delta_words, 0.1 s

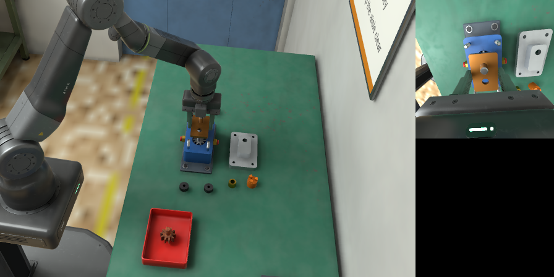R 43 1063 994, 0 100 0, 100 0 -8, 53. Base. Camera 1175, 5 75 66, 100 -6 0

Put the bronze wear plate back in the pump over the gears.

R down 5 close 10
